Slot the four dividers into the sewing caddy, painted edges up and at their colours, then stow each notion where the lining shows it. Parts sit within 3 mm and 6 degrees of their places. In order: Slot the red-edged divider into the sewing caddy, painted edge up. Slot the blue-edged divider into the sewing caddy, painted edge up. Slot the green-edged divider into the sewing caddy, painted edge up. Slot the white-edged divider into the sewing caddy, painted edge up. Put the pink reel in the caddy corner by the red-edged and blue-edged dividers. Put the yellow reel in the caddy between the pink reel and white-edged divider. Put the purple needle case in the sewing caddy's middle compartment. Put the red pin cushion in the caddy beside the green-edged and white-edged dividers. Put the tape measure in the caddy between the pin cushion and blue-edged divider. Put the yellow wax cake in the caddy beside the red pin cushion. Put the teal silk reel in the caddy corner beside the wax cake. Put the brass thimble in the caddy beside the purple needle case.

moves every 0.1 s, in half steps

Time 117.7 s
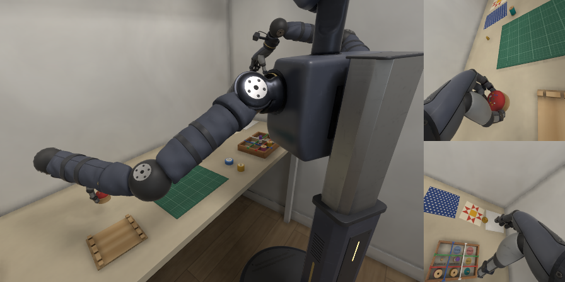C525 R559533512500600500454500589096t515488623i521606624m504606625r487607622l472604602e649502499 L402609393500600499480499402025t515482624i515427625m506457566r491460558l479460553e465565344

L587470575e540532474
L590488580502500499500e537536483
L591496581m500499498r499499499l500499499e533530488
L593500580e526524492
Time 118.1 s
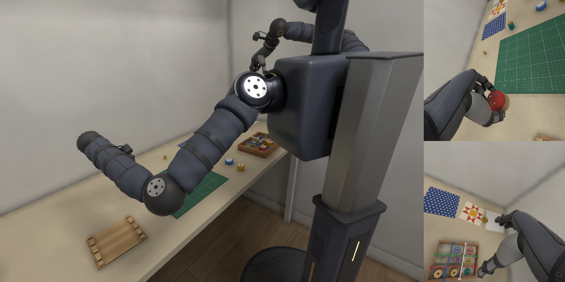C525 R559533512500600500454500589096t515488623i521606624m504606625r487607622l472604602e649502499 L422606410499600499480499402025t515482624i515427625m506456564r490459557l479459552e473572339

L593500580502500499500e519520497
L593500580502498499500m500499499r500498499l500499499e513516501
L593500580e506512506
L592500579e489492502
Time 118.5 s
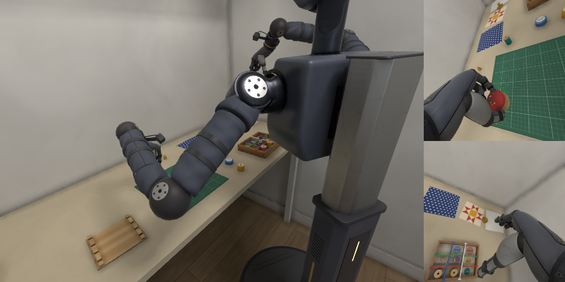C525 R559533512500600500454500589096t515488623i521606624m504606625r487607622l472604602e649502499 L443606428500600499481499402026t515482624i515427625m506455562r490457556l478458551e476575339

L592500579e474476505
L581500569e474482515
L561500553e480494518
L546500541
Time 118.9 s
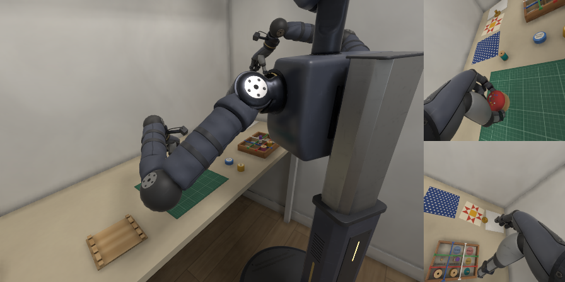C525 R559533512500600500454500589096t515488623i521606624m504606625r487607622l472604602e649502499 L459606441500600499481499402026t515482624i515427625m506455562r490457556l478458551e470571342

L540498536502498499500e464460511
L545498540501498502500e429388513
L561500553e407342544
L576500565e411348587
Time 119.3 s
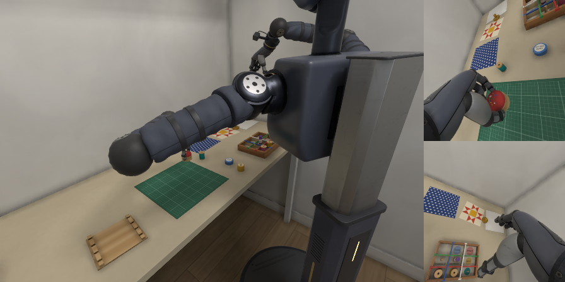C525 R559533511500600500454500589096t515488623i521606624m504606625r487607622l472604602e649502499 L471606451499600499482499402026t515482624i515427625m506455562r490457556l478458551e456550348

L583500572
Re500502500 L589500578e445396650
Re500502500 L593500580e468440655
L597500580501498497500e484484647
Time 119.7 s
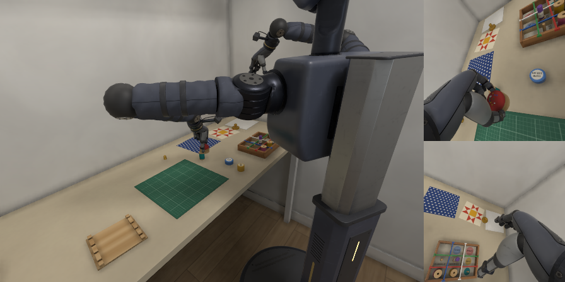C525 R559533512500600500454500589096t515488623i521606624m504606625r487607622l472604602e649502499 L491607468499600499482499402026t515482624i514427625m506455562r490457556l478458551e444527379

L595498579e499508637
L592498579e513510637
L590498580e528506637
L591498581e540502634
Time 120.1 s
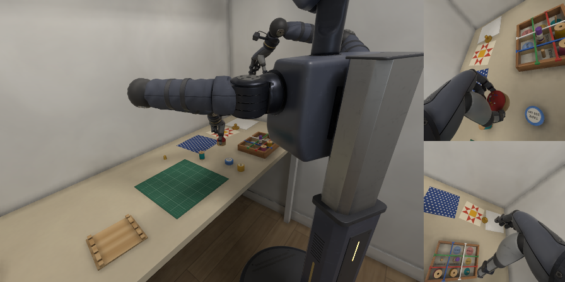C525 R559533512500600500454500589096t515488623i521606624m504606625r487607622l472604602e649502499 L511606485500600499483499402026t515482624i514427625m506455562r490457556l478458551e447528411

L592500579502498499500e550508625
L592496579e557508613
L592498576e568504608
L591500577
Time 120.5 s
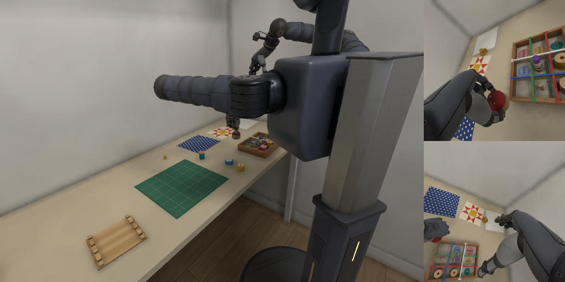C525 R559533512500600500454500589096t515488623i521606624m504606625r487607622l472604602e649502499 L532606503500600499483499401026t515482624i514427625m506455562r490457556l478458551e460530437

L591498577
L591500577
L591498577503498501500e591508574
L591500577e596504566
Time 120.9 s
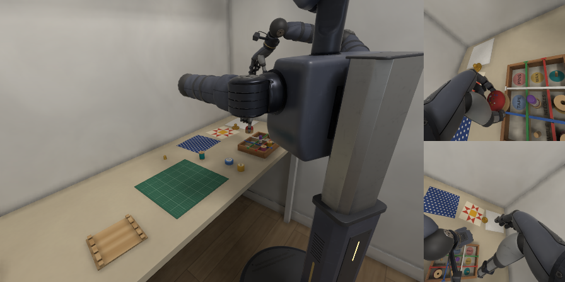C525 R559533512500600500454500589096t515488623i521606624m504606625r487607622l472604602e649502499 L553606520500600500484500401026t515482624i514427625m506455562r490457556l478458551e479532455

L585504571t500485497
L574512562
L550528544
L526542526
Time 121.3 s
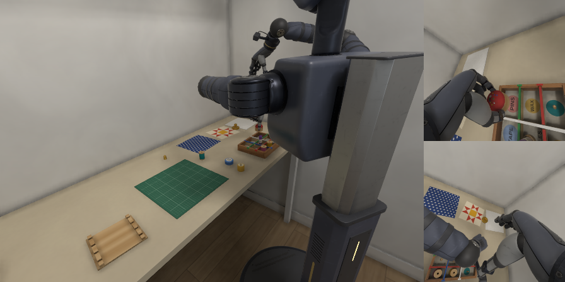C525 R559533512500600500454500589096t515488623i521606624m504606625r487607622l472604602e649502499 L567611531500600500484500401026t514482624i514427625m506455562r490457556l478458551e498536464

L508540512
L499528503e512514504
L497516499
hold
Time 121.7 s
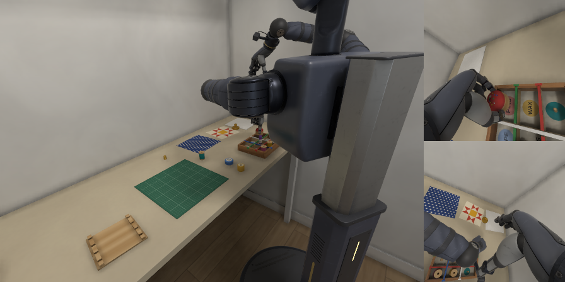C525 R559533512500600500454500589096t515488623i521606624m504606625r487607622l472604602e649502499 L568616533500600500484500401026t514482624i514427625m506455562r490457556l478458551e501540465

hold
L500498500
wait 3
L501502497496500498500
L501506494494500494500
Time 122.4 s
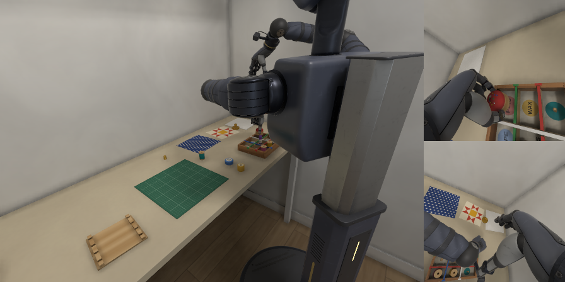C525 R559533512500600500454500589096t515488623i521606624m504606625r487607622l472604602e649502499 L568616532500600499484499401026t514482624i514427625m506455562r490457556l478458551e501540465

L502508496
L501508497
L502510499
L500510500
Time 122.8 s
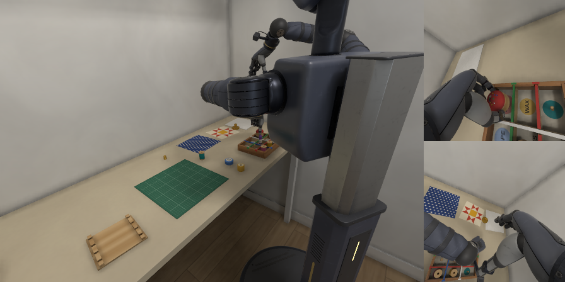C525 R559533512500600500454500589096t515488623i521606624m504606625r487607622l472604602e649502499 L568618532502600498484498401026t514482624i514427625m506455562r490457556l478458551e501542465

L500510500
L500510500
L500510500
L500510500
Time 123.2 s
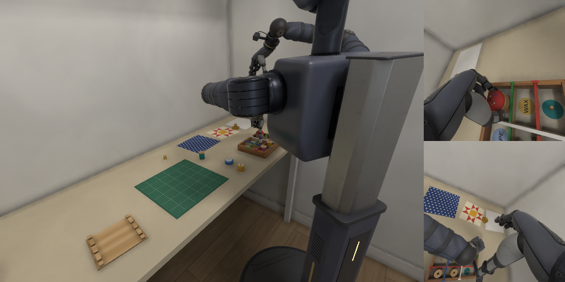C525 R559533512500600500454500589096t515488623i521606624m504606625r487607622l472604602e649502499 L568621532502600498484498401026t514482624i514427625m506455562r490457556l478458551e501544465

L499510498
L499510498
L500510500
L502510499
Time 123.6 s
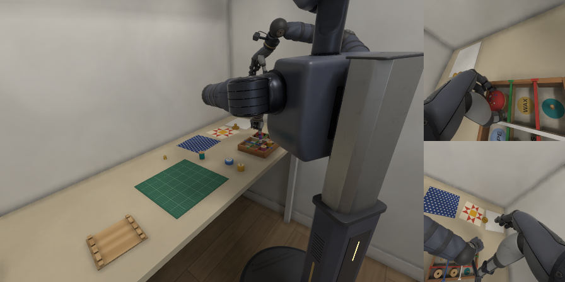C525 R559533512500600500454500589096t515488623i521606624m504606625r487607622l472604602e649502499 L568623532502600498484498401026t514482624i514427625m506455562r490457556l478458551e501545465

L502510499
L500508500
L500504500
L500502500
